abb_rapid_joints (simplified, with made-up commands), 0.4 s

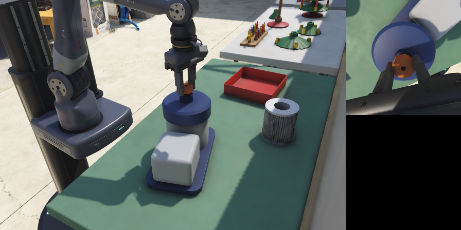R joints -17 20 83 0 77 -157, 463 121 211, 0 0 -100, -11 -99 0, 38. Torso joints 412. Camera 903 -472 605, -54 64 -55, 79 61 -6
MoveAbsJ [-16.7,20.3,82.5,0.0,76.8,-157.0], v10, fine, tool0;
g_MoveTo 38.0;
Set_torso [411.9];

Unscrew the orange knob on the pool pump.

MoveAbsJ [-16.6,20.3,82.6,0.1,76.7,-159.4], v10, fine, tool0;
g_MoveTo 50.0;
